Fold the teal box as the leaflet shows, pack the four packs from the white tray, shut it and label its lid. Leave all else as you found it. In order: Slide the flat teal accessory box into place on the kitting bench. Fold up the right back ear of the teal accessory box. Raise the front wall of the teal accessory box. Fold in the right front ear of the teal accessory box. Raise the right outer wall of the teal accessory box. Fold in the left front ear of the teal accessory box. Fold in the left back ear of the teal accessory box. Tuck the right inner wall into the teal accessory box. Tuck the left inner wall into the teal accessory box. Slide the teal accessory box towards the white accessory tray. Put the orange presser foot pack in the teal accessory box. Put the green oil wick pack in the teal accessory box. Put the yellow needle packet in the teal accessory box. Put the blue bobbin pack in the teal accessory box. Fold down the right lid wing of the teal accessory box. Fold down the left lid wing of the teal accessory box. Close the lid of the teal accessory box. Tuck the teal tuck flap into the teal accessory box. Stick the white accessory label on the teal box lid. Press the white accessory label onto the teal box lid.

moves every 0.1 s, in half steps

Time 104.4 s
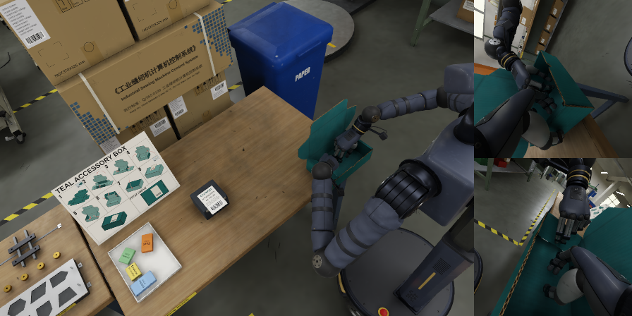C552 R577806471490599497412490454025t515526624i524567625m506567625r490540566l478539560e679758501 L551800450473590535423501437042t515480624i524421626m506426625r490460566l479461560e535774345

L496502500t500499500m500501500
Rt499496501 L493502500t501483496i499509498m500508497r500500498l500500499
L492502498t501486497i499508499m500507497r500500497l500500497
L492502498i500507499m500507498
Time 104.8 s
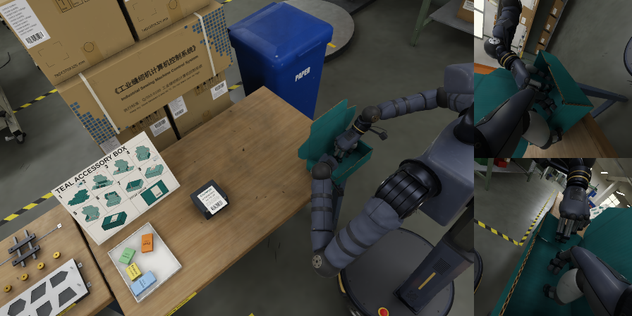C552 R576806471490599497412490454026t515526624i524567625m506567625r490540566l478539560e679758501 L550800450473590535423501437031t515475623i523427625m506430624r490460564l478461558e535774344

L495502499t501489498i500505500m500506499r500499498
L495500499t501489498i500506499m500507499r500499498l501499498
L495500499t501488497i500507499m500508498r500499498
L495500499t501487497i500507499m500508498
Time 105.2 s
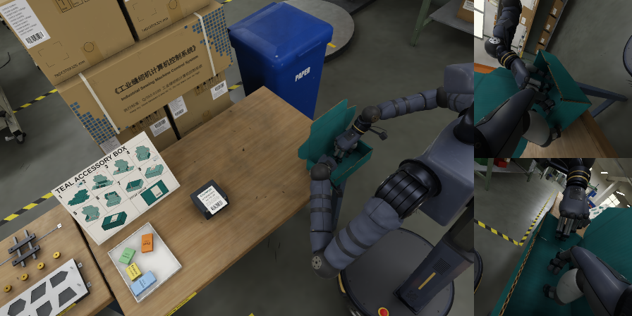C552 R576806471490599497412490454026t515526624i524567625m506567625r490540566l478539560e679758501 L549800449473590535422501437022t515470623i523431624m506434624r490459562l479460556e534773343

L495500499t501487496i499507499m500508498
L495500499t501486496i499506499m499508498r500500499l500500499
L496500498t501485495i499507498m499509497
L495502499t501484495i499508498m499511497
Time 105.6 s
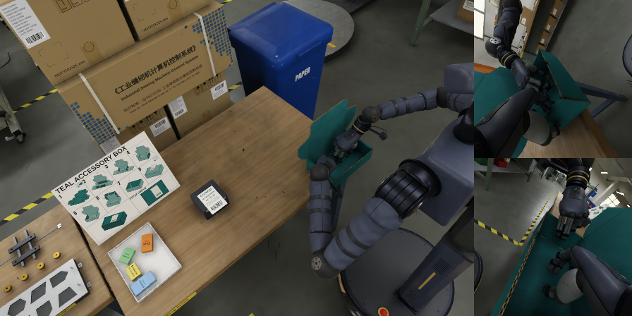C552 R576806471490599497412490454025t515526624i524567625m506567625r490540566l478539560e679758501 L549800449473590535422501437017t515467623i523434625m506436624r490459561l479460555e534772342

L495502499t501483495i499509498m500512496r500499499
Rt499497502 Lt502482494i499509498m500512496
L495500499503500494500t502481493i499510498m500513495
L493500495512500481500t502480492i499511497m499514494r500500499l500499499
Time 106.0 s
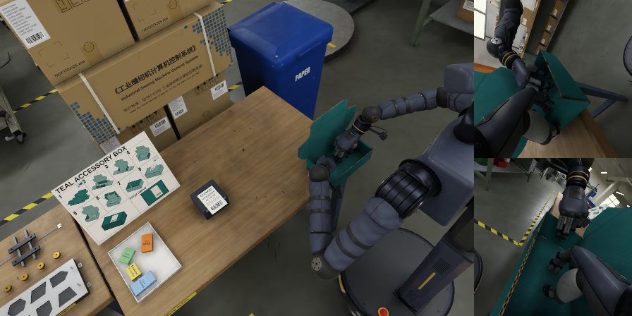C552 R576806471490599496412490454025t515527625i524567625m506567625r490540566l478539560e679758501 L548800448475590536422504437016t515466623i523435625m506436625r490458560l479460554e534772341

L490498494520500475500t502478491i499512496m499516493e510488457
L490496494523500471500
Rt498496500 L491494496523500471500t503477491i499513496m499517493
Rt498495500 L489494497524498473500t503476490m499518492r500500499
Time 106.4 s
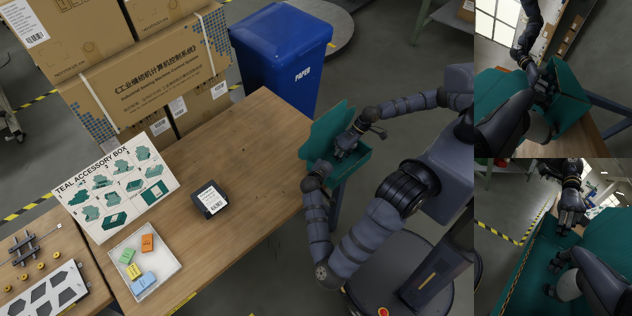C552 R576806471490599496412490454025t516527625i524567625m506567625r490540566l478539560e679758501 L548800448493586550425529440014t515465623i524436625m506436626r490458559l478459554e536770333

L490494499519498477500t503474489i498513496m499519491l500500499
L491494500512498489500
Lt504473488i498513495m500521489
Rt498494501 Lt505472487i498514495r499499499
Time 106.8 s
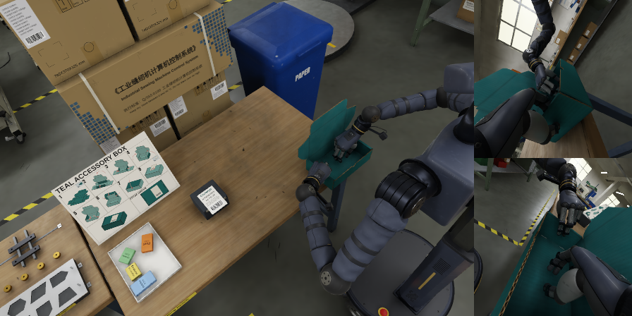C552 R576806471490599496412490454024t515528624i524567625m506567625r490540566l478539560e679758500 L548799448501582557429541443013t514465623i524437625m506436626r490458558l478459553e539770330

hold
Lt502485495i499507498m499512495
Rt498493501 L496494500501498502500t499500500i499500500m499500500r501501501
L499494503496498509500t499502500i500498500m499499500
L503496505486500520500t499502500i500498500m499498500
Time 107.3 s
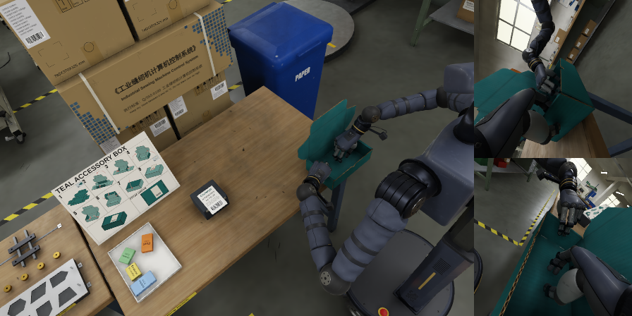C552 R576806471490599496412490454025t515527624i524567625m506567625r490540566l478539560e679758500 L547799448498583556428538441017t513466623i523435625m506434627r490459558l478459553e538770331

Rt498493502 L504502507478500526500
L504506507476500527500
L504506507476500527500m500500499
L505506509477500529500
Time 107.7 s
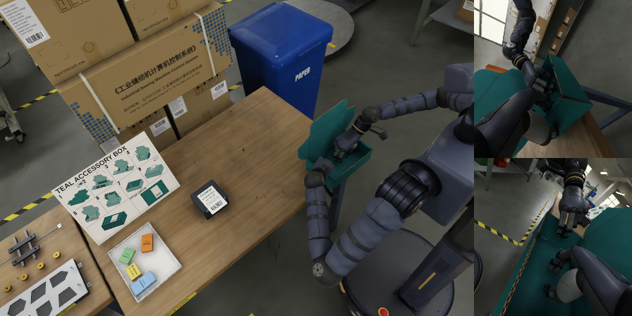C552 R576806471490599496412490454025t515527624i524567625m506567625r490540566l478539560e679758500 L548799448480589542423513437021t513468623i524432625m505433627r491459559l478459553e533769337

L502504508481500523500t501499499i500502499
Rt499492501 L500502504490498510500
hold
Lt502502501i499500500m501502499r499501507l501502507
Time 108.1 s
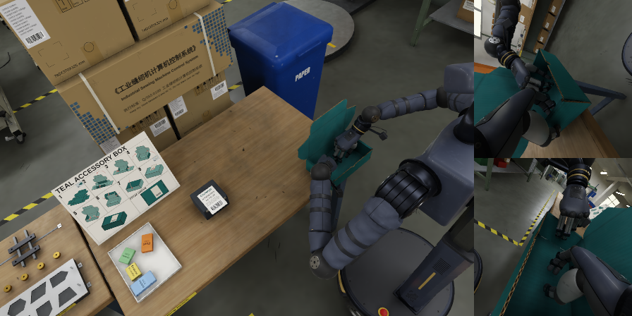C552 R576806471490599496412490454025t515527624i524567625m506567625r490540566l478539560e679758500 L548799448471589534423499436022t513469623i524433625m505433626r491459559l478459553e532771343

Lt502496500i499502500m501504498r499501506l501502506
Lt502489497i499505499m501507497r500500502l501500502
L498504504t502481494i499510498m500510496r500500497l500500498
Rt499492502 L499506503499502498500t504469487i499516495m499515494
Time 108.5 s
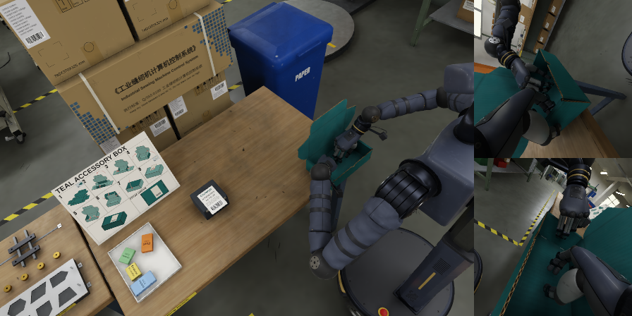C552 R576806471490599496412490454025t515527624i524567625m506567625r490540566l478539560e679758500 L548799448471589534423499436016t515467623i523435624m506437624r490459563l479460557e532771343

L502508503t505464482i498518494m499517492r500500497l500500498
L499508503501502497500t506464481r500500497l501499498
L498508501t506462480i498518494m499518492l501499498
Rt500493501 L498508501i498518493r500499497l500499498
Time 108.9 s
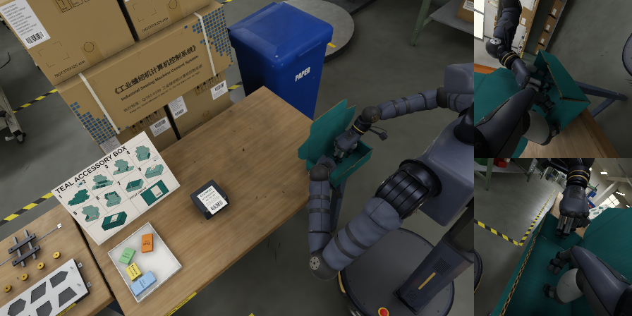C552 R576806471490599497412490453025t515527624i524567625m506567625r490540566l478539560e679758500 L548800448473589535422501437014t514466623i523436624m505438624r490460559l479460554e532771342

L497508502497500499500m500519491l500500498
hold
Lr500499499l500499499
L498510501
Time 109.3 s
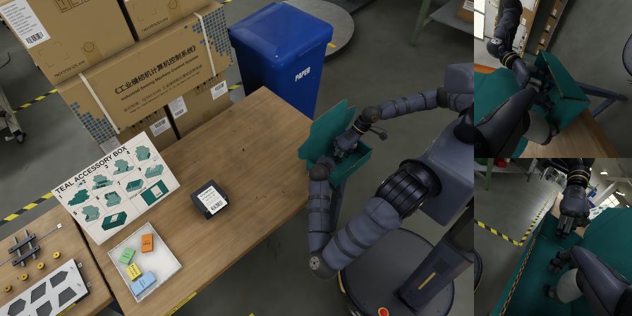C552 R576806471490599497412490454025t515527624i524567625m506567625r490540566l478539560e679758500 L548799448473590535422501437014t515466623i523437624m507438624r490458557l478459552e532770342

L498510501499500498500
Rt500492502 L496508498507500489500r499499499l500499499
L493506495515500478500
L493504495520502470500
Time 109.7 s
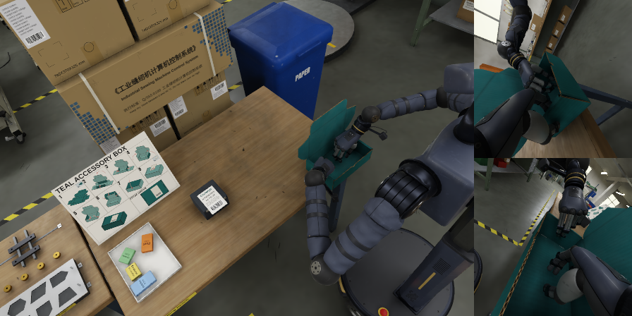C552 R576806471490599497412490453025t515527625i524567625m506567625r490540566l478539560e679758500 L547800448483589543423515438009t514462622i523438624m507438624r490457556l478458551e532769338

Rt500492501 L495502499522502469500t506466482e513492463
L497500499523500471500
L497496499524498473500t506468482i498515494m497520490
L498496501515498482500
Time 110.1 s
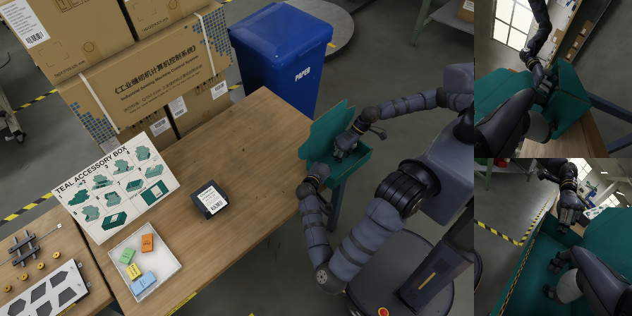C552 R576806471490599496412490453026t516526624i524567625m506567625r490540566l478539560e679758500 L547800447500583556428539442003t514459621i522442623m510440625r490457556l478458551e536768331

Rt499493501 Lt506469483m496522488
hold
hold
L505496504492500509500t506475488i499511496m497517491
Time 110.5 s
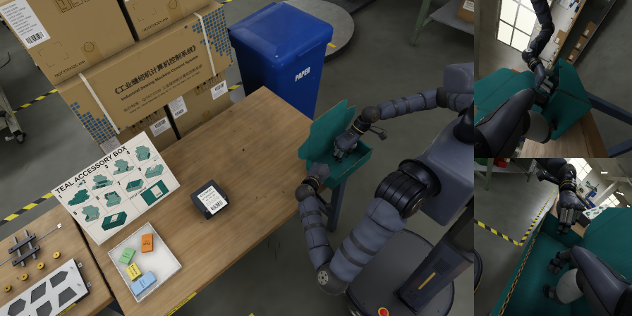C552 R576806471490599497412490453026t515526624i524567625m506567625r490540566l478539560e679758500 L547800447500583556428539442003t513459621i522442624m507440625r490457556l478458551e536768330

Rt499493502 L507496508482500522500t506481492i500508497m498514493
Rt499494502 L507498508480500525500t506485494i500506498m499512494
L507504508478500526500t505486495i500504498m500510495
L508508507476500527500t505488496i500502499
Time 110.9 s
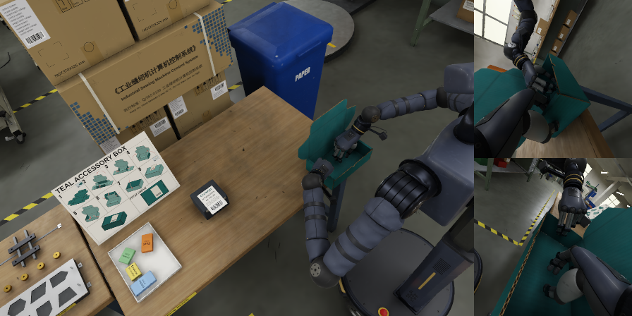C552 R576806471490599497412490453025t515527625i524567625m506567625r490540566l478539560e679758500 L547800447483589543423515438005t514461622i523442623m506441624r490457556l478458551e531767335

L507514508478500526500t504489496i500501499m500508496
L506520506483500519500t505489496m500507497
L506526506487500514500t504490497i501500500m500505498
Rt500493501 L503532505m500504499
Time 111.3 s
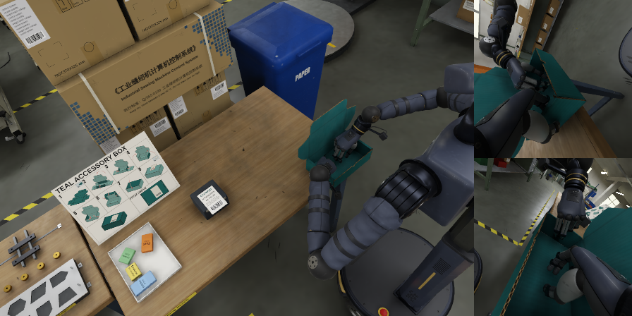C552 R576806471490599497412490453025t515527625i524567625m506567625r490540566l478539560e679758500 L548802448470589534422497438006t515464623i523442623m506443623r490457556l478458551e531769342

L502534503i500499501
L501540502i499501500m500501500
Rt500493501 L503548501t501488496m500502500
L502556499
